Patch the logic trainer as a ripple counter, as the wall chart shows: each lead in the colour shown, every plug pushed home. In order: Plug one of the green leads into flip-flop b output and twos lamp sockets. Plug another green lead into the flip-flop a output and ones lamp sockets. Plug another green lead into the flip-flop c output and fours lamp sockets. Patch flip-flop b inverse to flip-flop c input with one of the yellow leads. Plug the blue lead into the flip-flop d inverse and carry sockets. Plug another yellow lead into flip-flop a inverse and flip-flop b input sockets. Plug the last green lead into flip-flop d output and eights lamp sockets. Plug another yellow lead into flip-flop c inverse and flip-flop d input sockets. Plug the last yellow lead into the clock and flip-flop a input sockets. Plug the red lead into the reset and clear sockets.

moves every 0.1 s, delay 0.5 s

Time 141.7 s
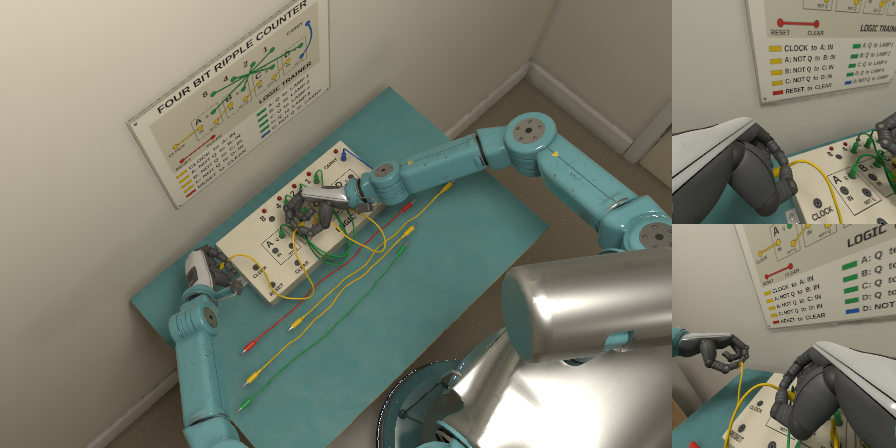C568 R478812373447553434420494560000t518538606i519553608m507545566e591761398 L445814357545578543569500428000t517462606i519447608m506456566e464755253

hold
hold
hold
hold
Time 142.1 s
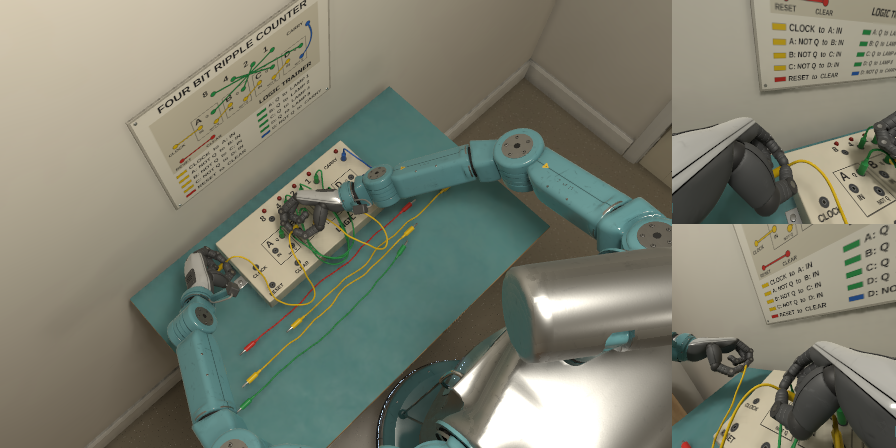C568 R476818374447551433419492558000t518538606i520553608m507545566e587767393 L443821359547577544569500428000t517462606i519447608m506456566e467763258

hold
R500501500499500500500
R501505498498500503500
R502510496496499507500
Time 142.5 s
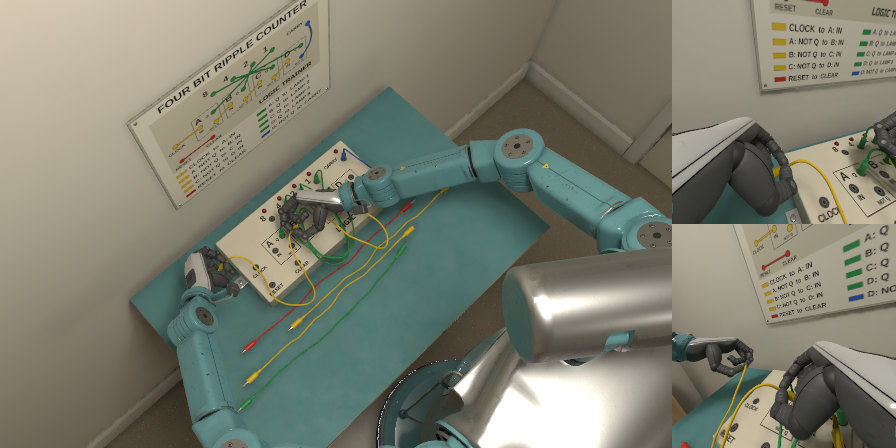C568 R476818374446551433419492559000t518538606i520553608m507545566e587767393 L443821359546577544569500428000t517462606i519447608m506456566e467763258

R503513496496499509500
R502514497496500508500
R501512499497500505500
R500510501
R500509503
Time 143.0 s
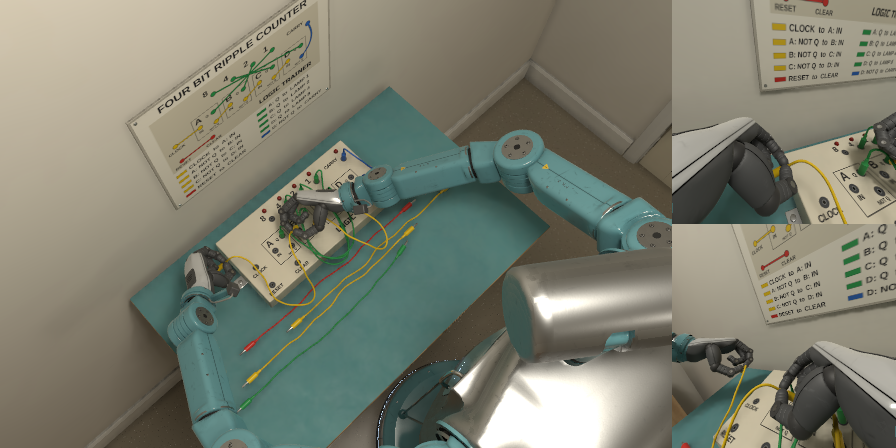C568 R476819374445548431419491558000t518538606i520553608m507545566e588772391 L443821359546577544569500428000t517462606i519447608m506456566e467763258

R500508502
R500506502
hold
R500502503499500499500t500505498i500496498
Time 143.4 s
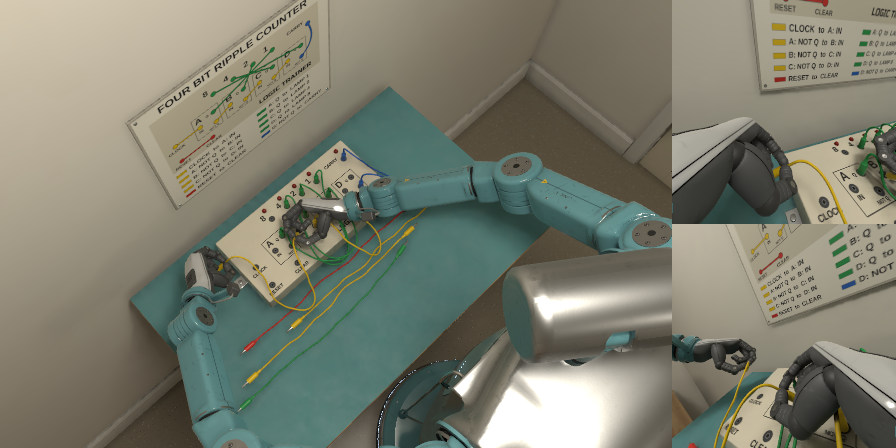C568 R477823373441539429420487558000t518538606i520553608m507545567e588779385 L443821359546577544569500428000t517462606i519447608m506456566e467763258

R500500506499500498500
R501497510500501494500t501506497i501495497m500500498
R502496513502501490500
R504496515503501489500
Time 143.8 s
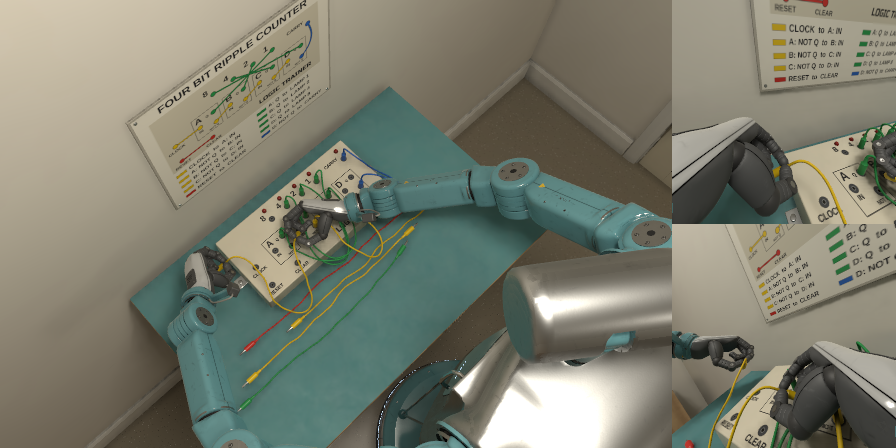C568 R477825373441539429420486558000t518538606i520552608m507545567e587780384 L443821359546577545569500428000t517462606i519447608m506456566e467763258

R504497516504501489500t500504499i500496498
R503500514503501491500
R503504510503500494500t500505498i500495497m500500501
R503507507506500492500
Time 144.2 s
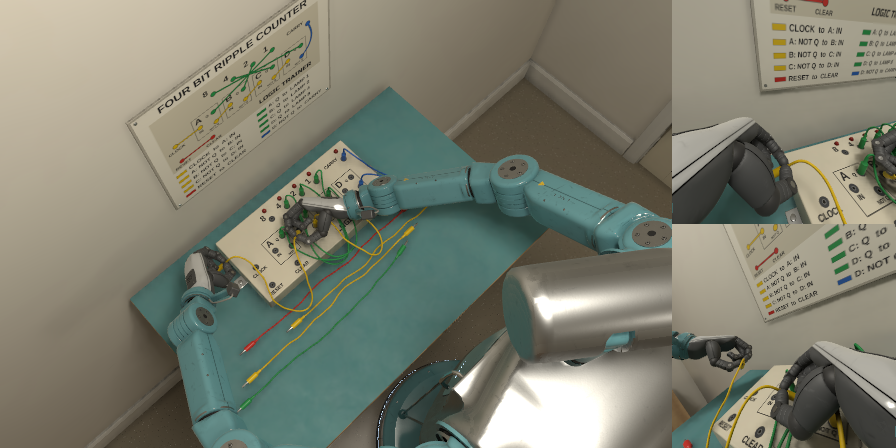C568 R477825375443541429420489559000t517538606i519552608m507545566e587777386 L443821359546577545569500428000t517462606i519447608m506456566e467763258

R503509506510501490500t500507497i501493496m499500500
R503507505508501493500
Rt501507496m500500498
hold
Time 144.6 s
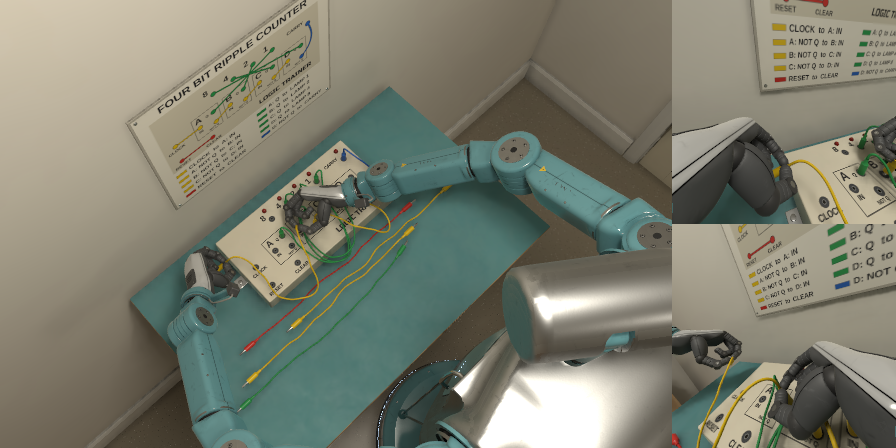C568 R478823380449552432419498559000t518538606i519553609m507545565e585767392 L443821359546577545569500428000t517462606i519447608m506456566e467763258

hold
hold
hold
hold
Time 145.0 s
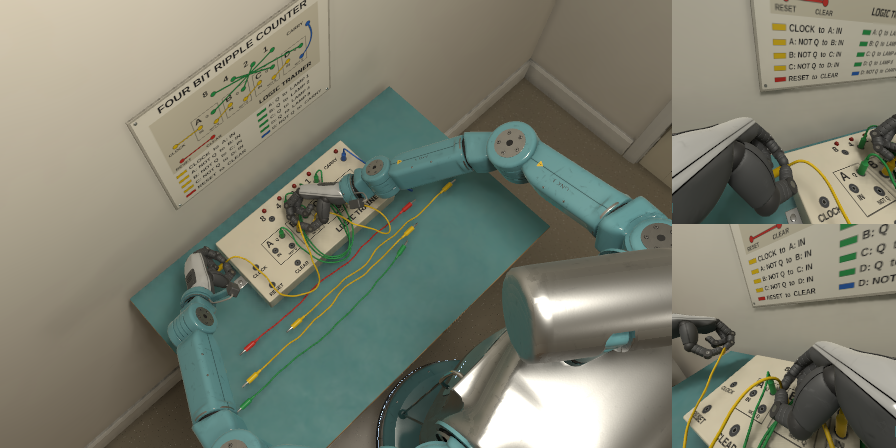C568 R479825381454563438419500559000t518537607i519554609m506545565e583760394 L443821359546577545569500428000t517462606i519447608m506456566e467763258

hold
R502504502
hold
hold
hold
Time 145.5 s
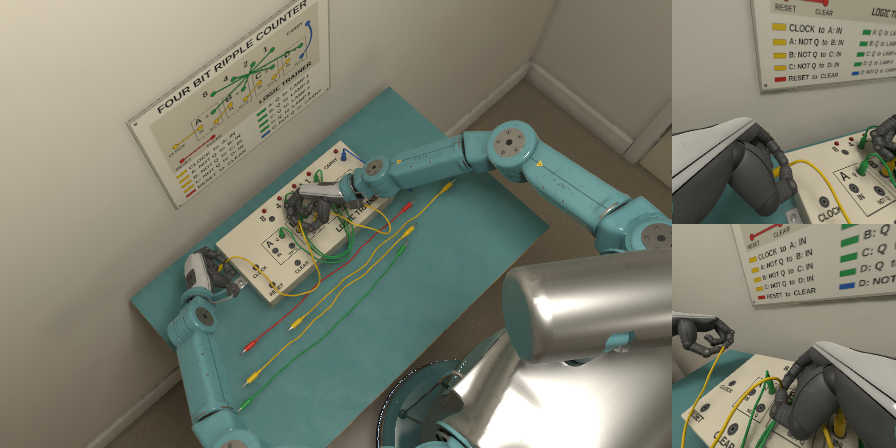C568 R479825382454564438419500559000t518537606i519554609m506545564e582760394 L443821359546577545569500428000t517462606i519447608m506456566e467763258

hold
hold
hold
hold
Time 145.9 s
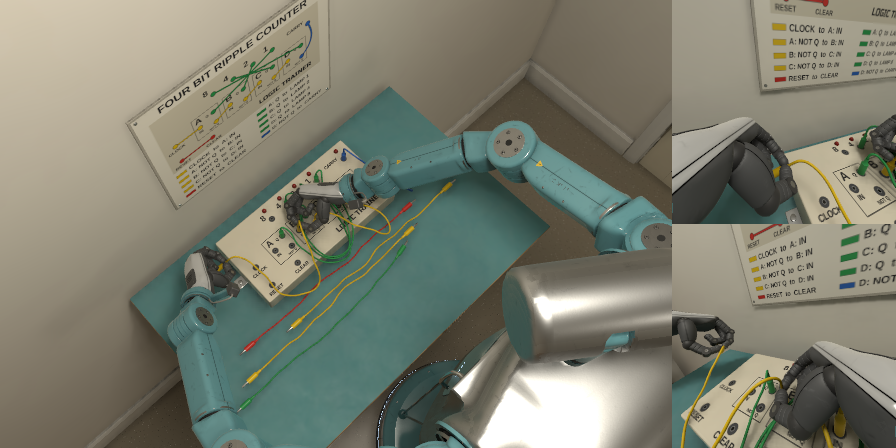C568 R479826382455564438419500559000t518537606i519554609m506545564e582760393 L443821359546577545569500428000t517462606i519447608m506456566e467763258

Rm500501499
R502500501t500506497i501494496m500500501
R501498500t500501499i500500498m500499505
R500497500505500496500t500496500i500506499m500497507 L500500500
R500495500512500491500t500495501i499507499m500499505
R500496500515500489500t500494501i499507500m500500504
R500498501515500488500t500497500i499503500m500500504
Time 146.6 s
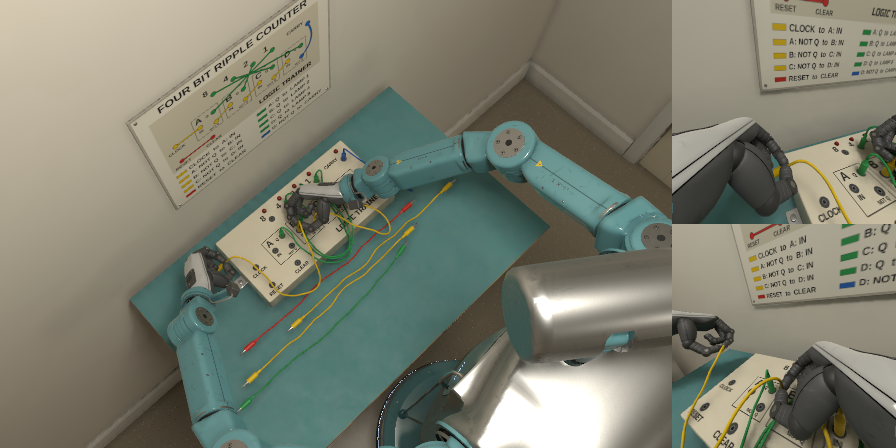C568 R479826382455564438419500559000t518537606i519554609m506545563e582760393 L443821359546577545569500428000t517462606i519447608m506456566e467763258

R500499501515500488500t500499500i500501500m500501505
R499498501515501489500t500503500i500497500m500501504
R499499500514501490500t500505500i501495500m500501502e478477479
R500500500512500491500e487488486
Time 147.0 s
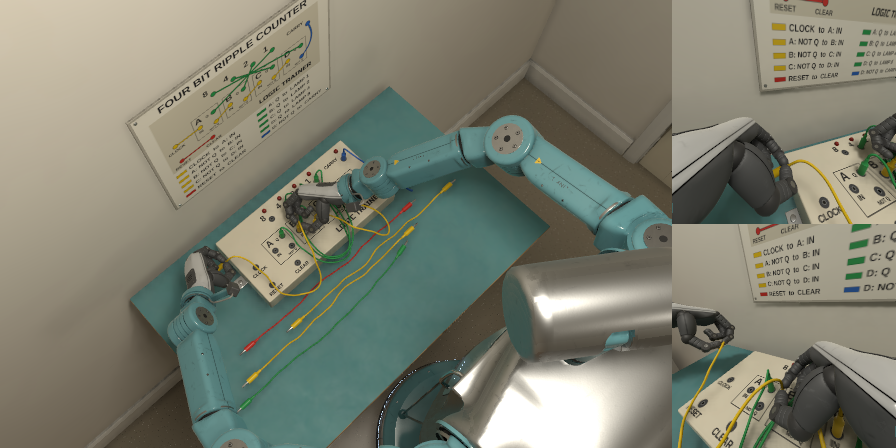C568 R479825381459572444419500559001t518535606i518559608m506543570e579754394 L443821359546577544569500428000t517462606i519447608m506456566e467763258

R501502499510499491500i501495500m500500499e490493488
R500500499512500490500i500495500e489494486
R500500499513500490500t500501500i500495500e490497487
R500500498508500493500t500502500i500495500
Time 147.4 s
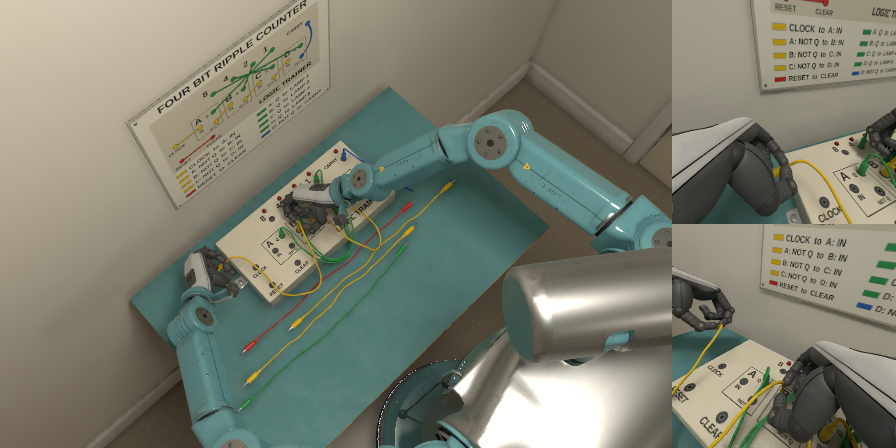C568 R479825382472588462419500559005t517533607i518561608m506543574e568737386 L443821359546577544569500428000t517462606i519447608m506456566e467763258

R500502499t500503500i500500499e500504500
R501507499t501502499i501496498e503509504
R502513499t501505497i502493496m500500497e503514504
R502516498t501508495i502490495e502517503
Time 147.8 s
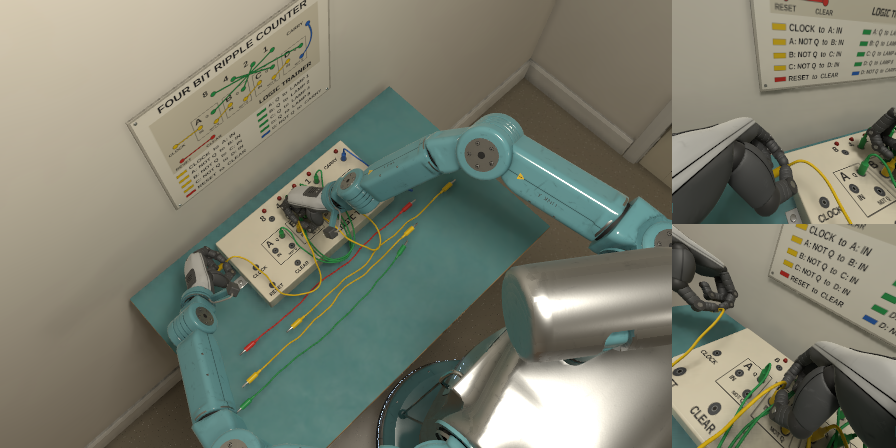C568 R480826383484596479419500559000t518537606i519555608m507544574e563733381 L443821359546577544569500428000t517462606i519447608m506456566e467763258

R503518497m500500497e502516502
R503519496m500500497e502516501
R504520496m500500497e502517501
R504520496m500500497
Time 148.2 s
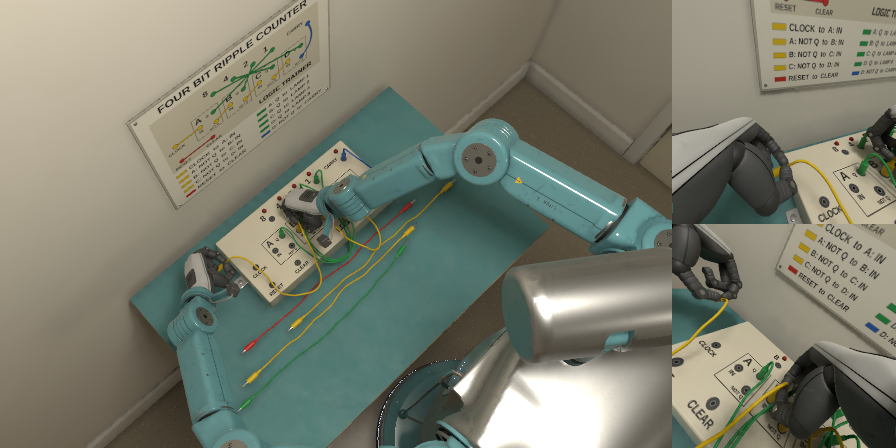C568 R480826383490598486419501559000t517538607i519554608m507544574e562734379 L443821359546577544569500428000t517462606i519447608m506456566e467763258

hold
Rm500500497
hold
R504517496t501508498i501491498
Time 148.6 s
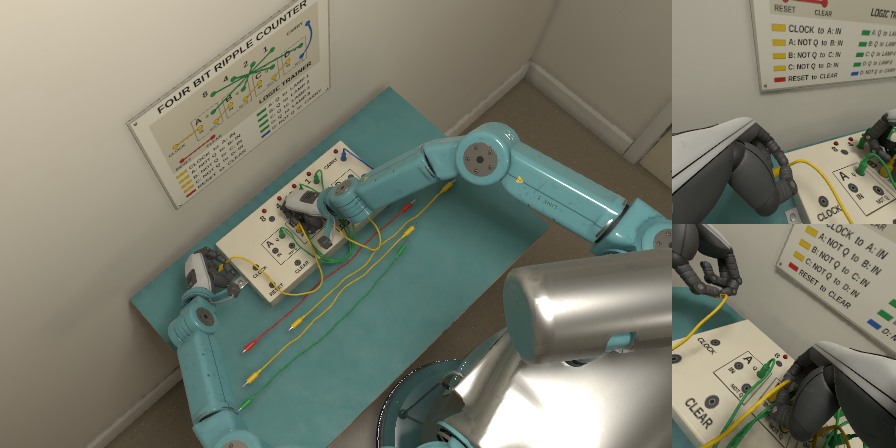C568 R480828383489598486420499559000t517537604i519553606m507544570e563738381 L443820359546577545569500428000t517462606i519447608m506456566e467763258

R502509498500500499500t501505500i500495500m500500501e502507502
R501501500t501500502i500503502m500500502e505505506
R501499500t501497502i499508502m500497505e505505506
R501496501499500501500t501496501i499509501m500498505e506503507 L501496501
R502485503t500496501i499506501m500499505e511497512 L507484504501498500500
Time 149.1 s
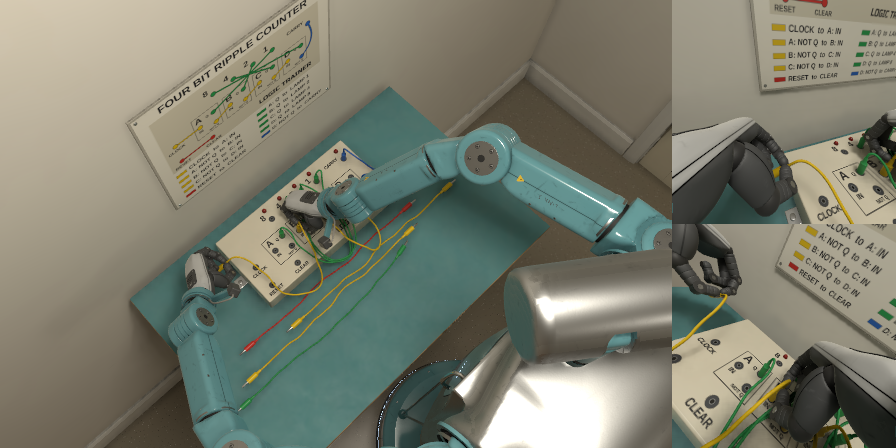C568 R480828383489598486420499559000t517537604i519553605m507544566e564739381 L443821359546577545569500428000t517462606i519447608m506456566e467763258

R505477507499500501500i500502500m500502506e518494518 L513473507503496499500
R510475513497500502500m500502503e524495523 L518471509504494498500e491471494
R513477518495499504500i500499500e529498526 L521474510505494498500e493475496
R515481521494498505500m500500499e531501525 L523478511505494497500e498492495
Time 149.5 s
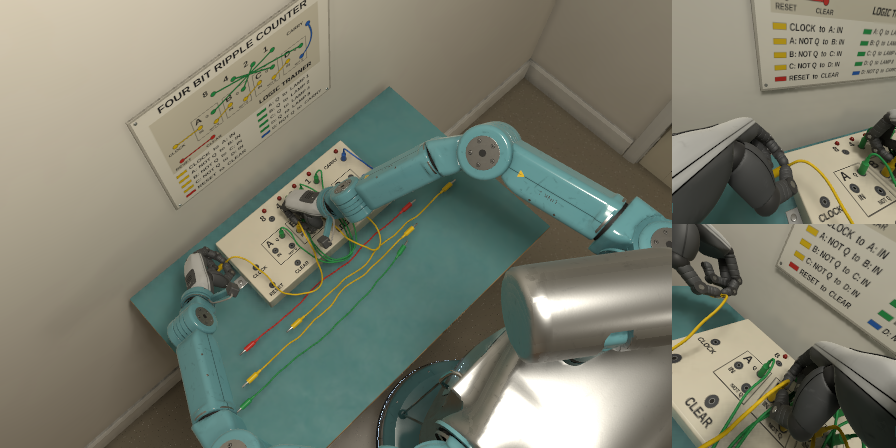C568 R480828383490598486419500559000t518536606i519556607m506543569e565740383 L443821359546577544569500428000t517462606i519447608m506456566e467763258

R517489523493498505500e530503521 L526487513506493496500e504517494
R518497525492498505500t500501500 L526494513506491497500e510534495
R519502525491498504500 L525497514506491497500
R523503530491498505500 L528499516508490497500
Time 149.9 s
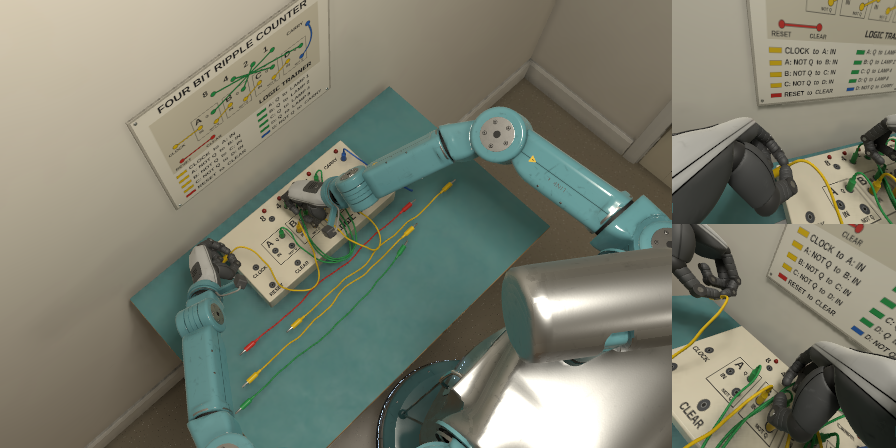C568 R482819386488598484419500559005t518533607i518562608m507543575e572738390 L448811362544575550573502432000t517462606i519447608m506456566e464754256

R526503534490497507500 L535501519509488497500
R527503537490497507500e538534511 L537504520510487497500i501504498
R526505536490497506500 L536508519510488496500m500500499
R523506531492498506500 L529517515508490497500t501496498e534539513
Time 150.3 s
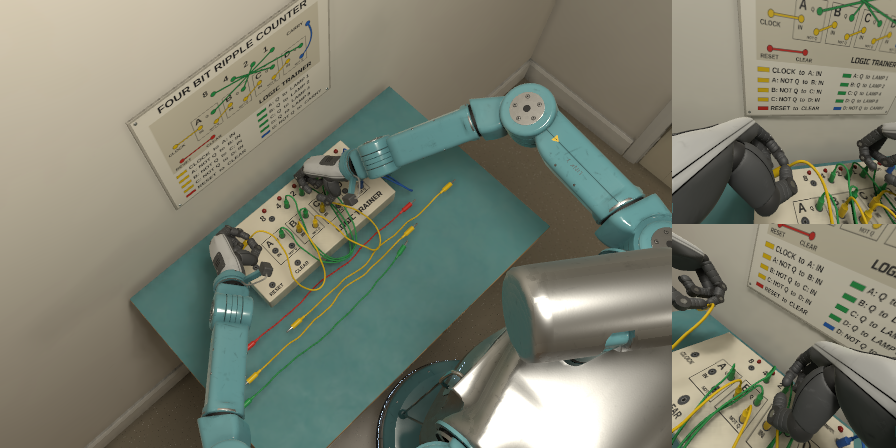C568 R490814397481594472418500557004t518533607i518561608m507543574e587739401 L460804368541567561581504442000t517462606i519447608m506456566e467763253

R516504521495498505500 L516526509504494499500
R509502512497498502500 L506529503
R504501505 L501524500501499500500t501495498i501505497
R501501500500500500500 L500516500m500500499
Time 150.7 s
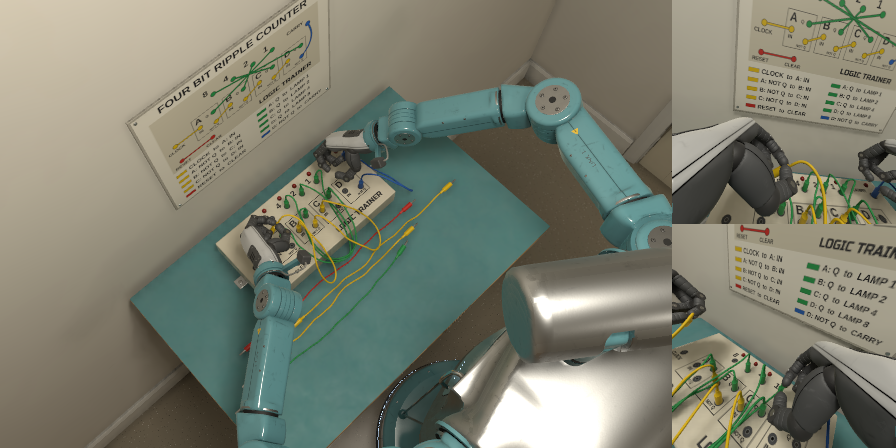C568 R499814410475588459416501554004t518533607i518561608m507543574e598747406 L472804376533558574589507455000t517462606i519447608m506456566e475778257

L501508500
Lm500499498
R499500500
hold
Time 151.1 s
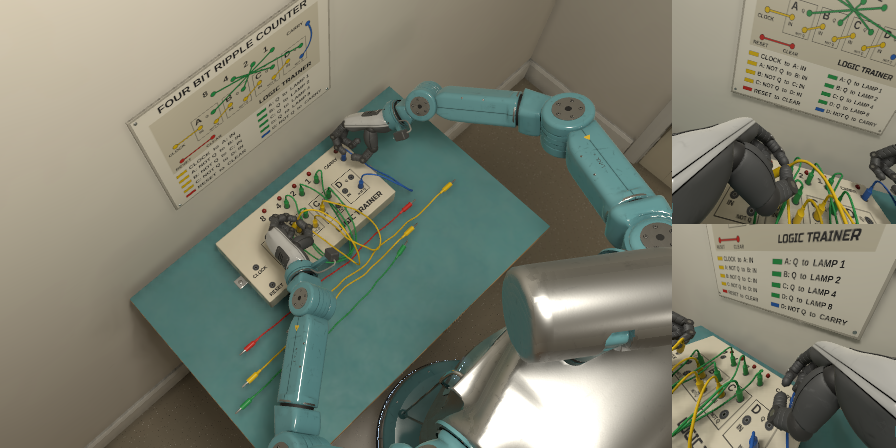C568 R506816420471582451414501552004t518533607i518561608m507543574e605757405 L480814381528552581593507464000t518462606i519447608m506456565e487791260

hold
hold
L504509499502500503500
L508518498503501506500
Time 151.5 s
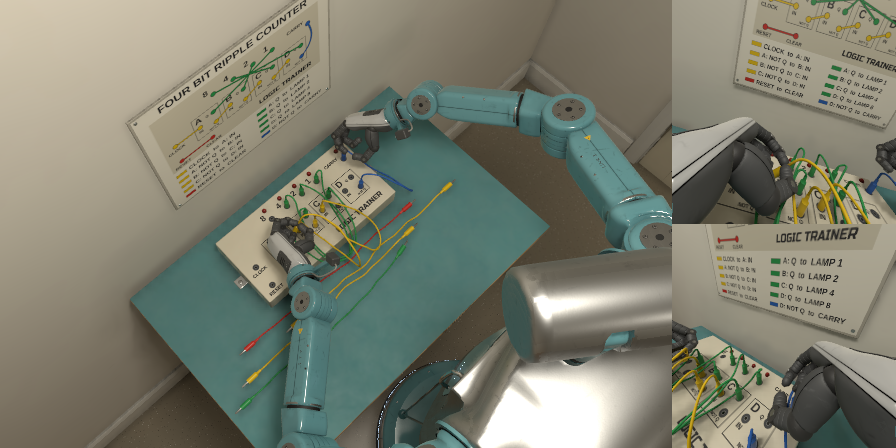C568 R507816420470582451415501552004t518533607i518561608m507543574e606757405 L480818381527551582593507465000t518462606i520447608m506455564e490793260

L507517498502501505500t500494497i500506496
L501511499
L499509499
L499507499
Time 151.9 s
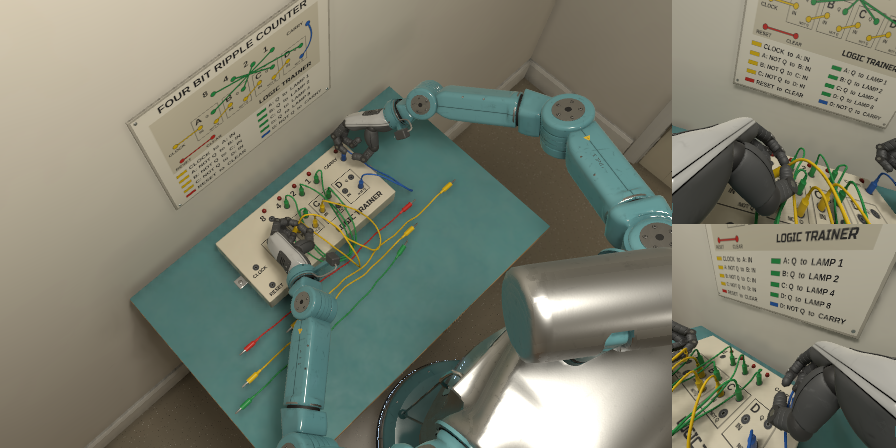C568 R506816420471582451415501552004t518533607i518561608m507543574e605757405 L481819381526551582593509465000t518462606i520447608m506455563e491795260

L499505499
L498503499
L497501498500499498500
L495500497499499497500
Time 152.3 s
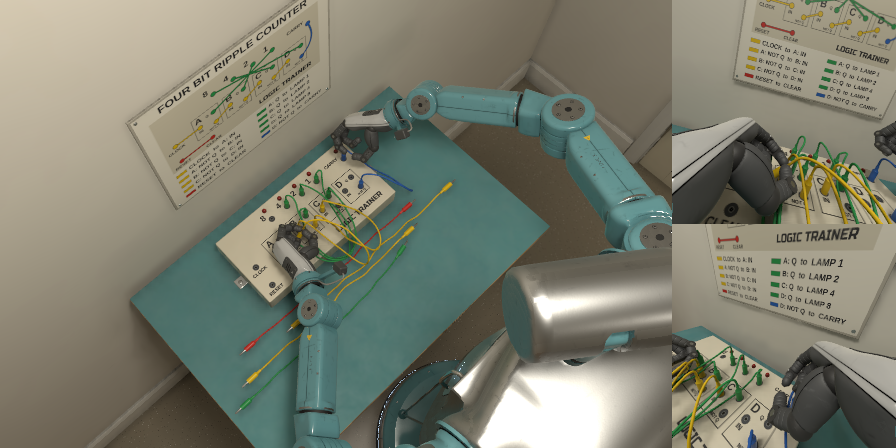C568 R506816420471582451414501552004t518533607i518561608m507543574e605757405 L482824380525550583592514464000t517462606i519447608m506455563e496798260

L492498495497500497500e485490497
L490497493495500496500e479485496
L489497492495499495500e479484495
L490498492495500495500e482486496
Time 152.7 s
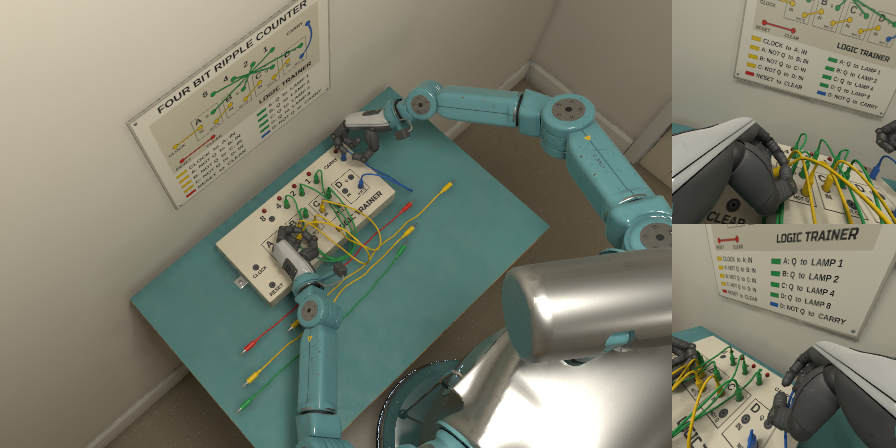C568 R506816420471582451414500552004t518533607i518561608m507543574e605757405 L482825380525550583592514464000t517462606i519447608m506455563e497799259

L492500493495500496500
L494502495496500498500
L496505496493500501500
L497506497489500502500
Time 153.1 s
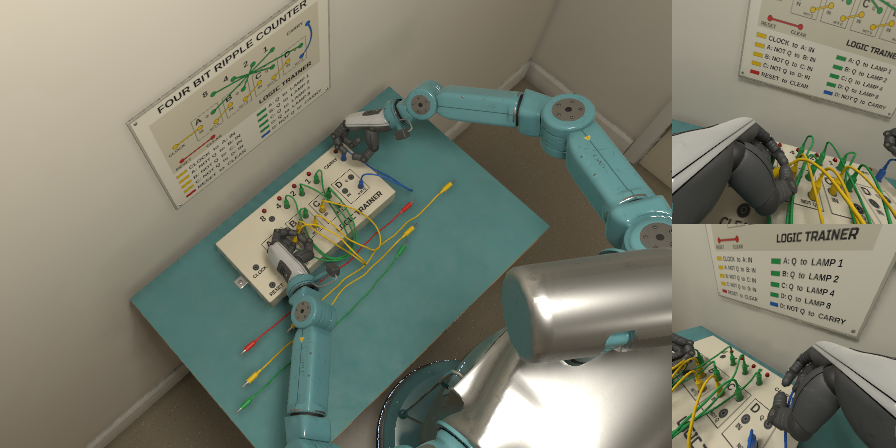C568 R506816420471582451414501552004t518533607i518561608m507543574e605757405 L479824377527553580593507464000t517462606i519447608m506455563e490794258

L498504498491500502500
hold
hold
hold
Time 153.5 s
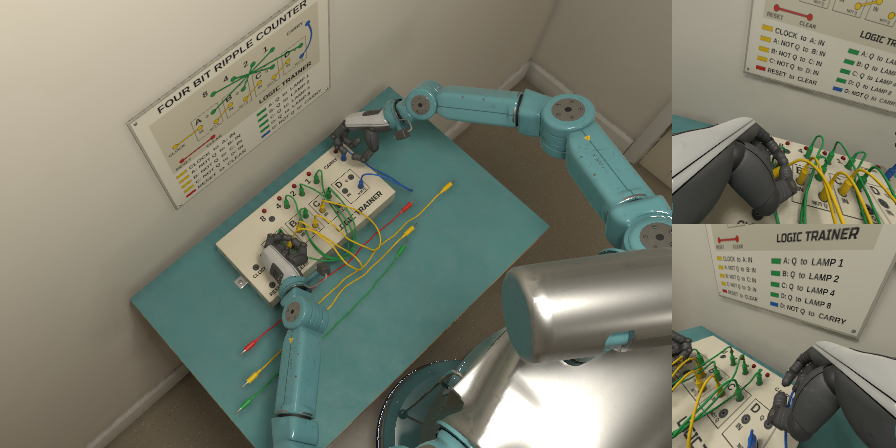C568 R506816420471582451414501552004t518533607i518561608m507543574e605757405 L477825375529557577593502464000t517462606i519447608m506455563e486791257

hold
hold
hold
R499500500 L501490501501500500500
